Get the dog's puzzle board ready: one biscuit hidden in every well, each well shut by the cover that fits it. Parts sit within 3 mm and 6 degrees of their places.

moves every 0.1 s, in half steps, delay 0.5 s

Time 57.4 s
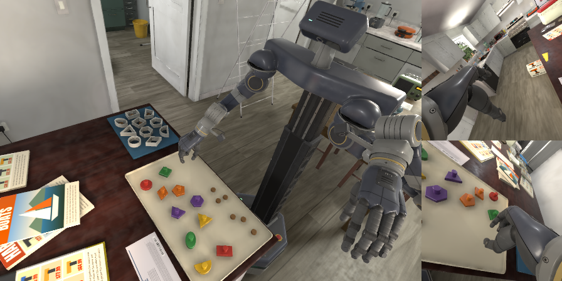C542 R496688422499600500413499450019t515523624i515570625m507544574r491541566l479539559e526678503 L575602305478591464547542577096t515512623i521394624m504394625r487393622l472396602e661614335

R532528472
R513524491
R504514499
hold
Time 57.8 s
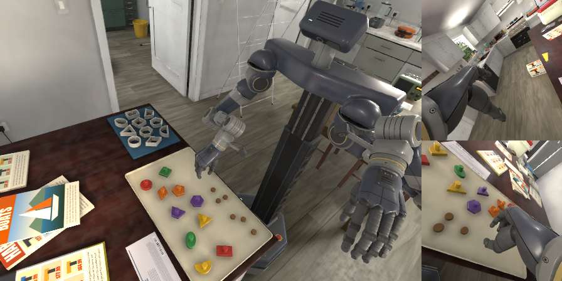C542 R514690404498600499417498444019t515523624i515570625m507544574r491541566l479539559e521677486 L575602305478591464547542577096t515512623i521394624m504394625r487393622l472396602e661614335

hold
hold
hold
hold
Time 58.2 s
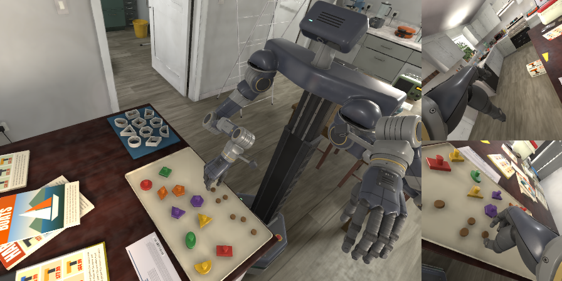C542 R522696397498600499418498443019t515523624i515570625m507544574r491541566l479539559e522678480 L575602305478591464547542577096t515512623i521394624m504394625r487393622l472396602e661614335

R498498507
hold
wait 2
R501514502t500507500i501491500
R501526504t500501500i501497500
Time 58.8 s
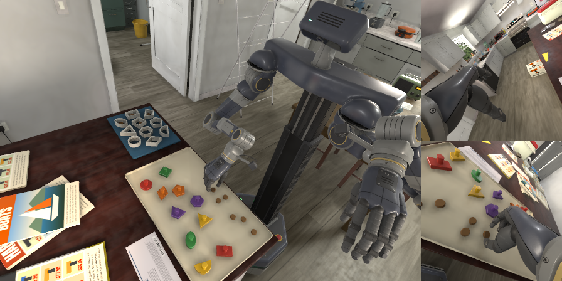C542 R522696396498600499418498443019t515523624i515570625m507544574r491541566l479539559e522678480 L575602305478591464547542577096t515512623i521394624m504394625r487393622l472396602e661614335

R501520504t500501500i500497499m500500499r500500499
R500508503t500503500i500494500m500500501r499500500
Rt500503500i500496500
Ri500496500
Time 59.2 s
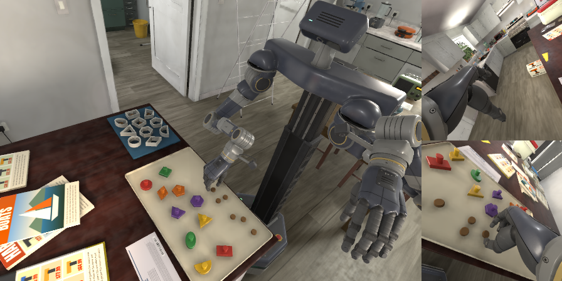C542 R522696397498600499418498443018t515524624i515570626m507544574r491541566l479539559e523679481 L575602305478591464547542577096t515512623i521394624m504394625r487393622l472396602e661614335

Rt500504500i500497500
Rt500502500i500499500
Rt500501500i500498500m500500499r500500499
R500504503t500503499i500496499m500500498l500500499
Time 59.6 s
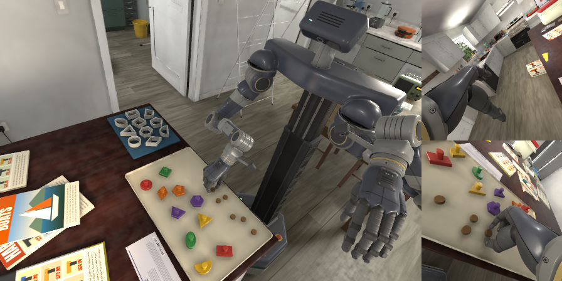C542 R522699397498600499418498443011t515527624i515563626m507544574r490541566l479539559e524680483 L575602305478591464547542577096t515512623i521394624m504394625r487393622l472396602e661614335

R500496503r500500498
R497486505
R490468516498504501500e485490498
R481454530498508501500
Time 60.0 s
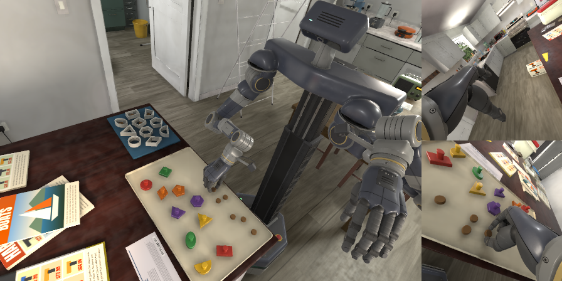C542 R522699397499600499418498443010t515527624i515561626m507544574r490540566l479539559e524680483 L575602305478591464547542577096t515512623i521394624m504394625r487393622l472396602e661614335

R462456557500514500500
R445464580500522500500
R433478593500532500500e519506558
R427490601500538500500e526506563
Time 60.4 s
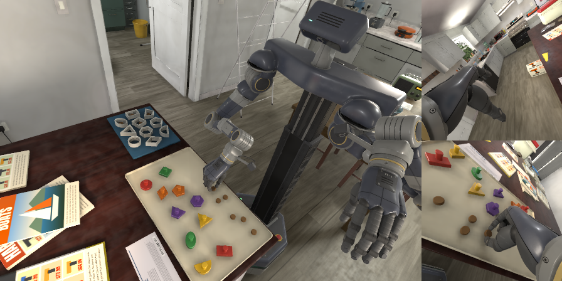C542 R521697397498600499418498443009t515528624i515560626m507544573r490540564l479539558e524680482 L575602305478591464547542577096t515512623i521394624m504394625r487393622l472396602e661614335

R425496606500542500500e533508559
R426498604503542500500
R425500603503542500500
R425500603500544500500e529502536
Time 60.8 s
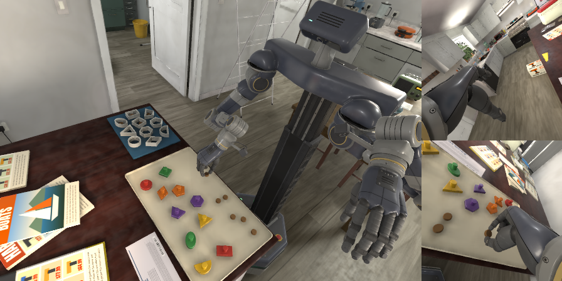C542 R511689411498600498411497455009t515528624i515560626m507544573r490540564l479539558e523679488 L575602305478591464547542577096t515512623i521394624m504394625r487393622l472396602e661614335

R425500603500544500500e518498532
R425500603501544502500e510494526
R425498603501544502500e501492523
R425498603501542502500e492490521
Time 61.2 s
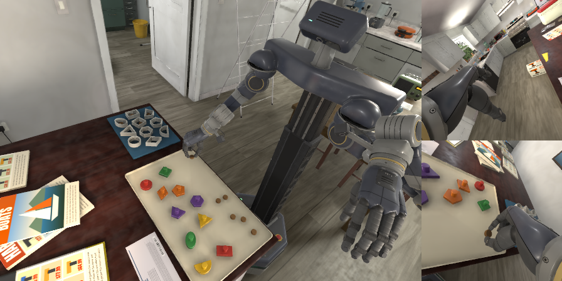C542 R494688433498600499401498485009t515528624i515560626m507544573r490540564l479539558e530681501 L575602305478591464547542577096t515512623i521394624m504394625r487393622l472396602e661614335

R425500603501542502500e486486520
R428500603500540500500e480482520
R428502600500534500500e482482521
R431504595501526502500e484482522
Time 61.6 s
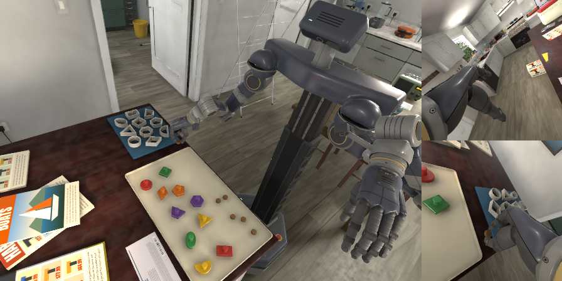C542 R475688459498600500403498523009t515528624i515560626m507544573r490540564l479539558e535680509 L575602305478591464547542577096t515512623i521394624m504394625r487393622l472396602e661614335

R444508581501516502500e490484519
R458512561501508502500e496490514
R475516535
R492516515
